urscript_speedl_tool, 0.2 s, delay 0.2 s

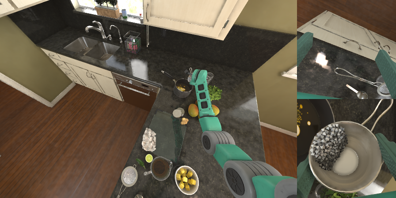R 382 640 601, 26 73 63, 29 -68 68, 87. L -383 619 -265, -1 100 2, 24 -1 97, 104. Base. Head -37 58. Camera 1721, 0 85 52, 100 0 0

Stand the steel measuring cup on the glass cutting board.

speedl(in_tool([-0.022, -0.025, -0.030, 0.11, -0.03, 0.85]), a=5) # right
rq_move(108) # right
speedl(in_tool([0.000, 0.000, 0.000, 0.00, 0.00, 0.00]), a=5) # left
rq_move(0) # left
set_base([0.000, 0.000, 0.00])
set_head([0.00, 0.00])
